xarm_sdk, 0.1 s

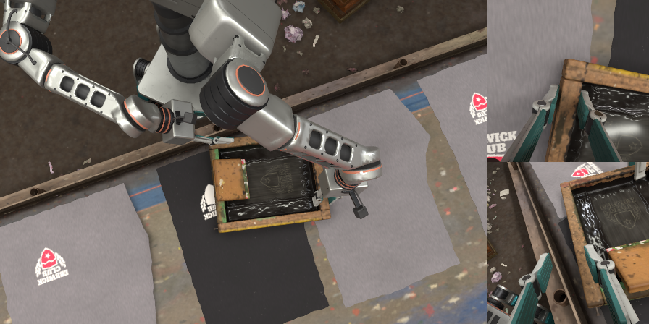R 338 327 87, -39 66 -64, 86 51 0, 51. L 393 655 28, 23 -3 -97, 52 -84 15, 28. Camera 582 506 1087, -18 -9 -98, -42 91 -1
right.set_servo_cartesian([338.0, 327.2, 86.7, 179.7, -49.9, 120.7])
right.set_gripper_position(299)
left.set_servo_cartesian([392.6, 655.4, 28.3, 171.5, -10.4, 33.2])
left.set_gripper_position(166)

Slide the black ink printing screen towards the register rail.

right.set_servo_cartesian([338.1, 327.1, 86.7, 179.6, -49.9, 120.7])
left.set_servo_cartesian([397.9, 620.4, 28.3, 169.9, -10.0, 32.2])
left.set_gripper_position(0)
